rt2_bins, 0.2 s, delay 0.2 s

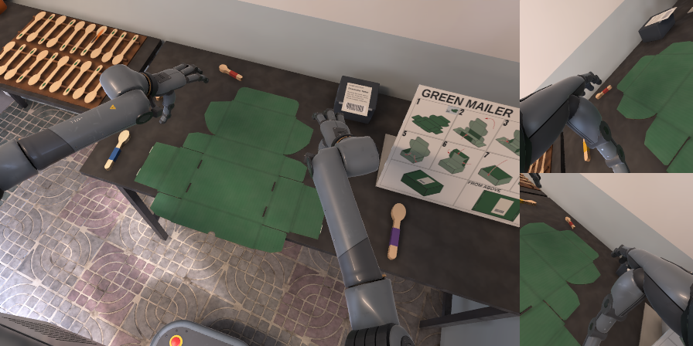R 711 -180 910, 9 17 -98, 95 28 14, 96, tips 17 -37 106, 32 130 106, 6 131 107, -21 131 104. L 742 220 905, 18 -6 -98, -92 33 -19, 96, tips 17 36 107, 32 -129 107, 6 -131 108, -21 -131 104. Base. Camera 210 -183 1659, 45 15 -88, 32 -95 0

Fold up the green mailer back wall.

0 135 134 128 121 124 132 0 128 128 128 128 128 128 128 128 128 128 128 128 128 128 128 128 128 128 0 128 128 128 128 128 128 128 128 128 128 128 128 128 128 128
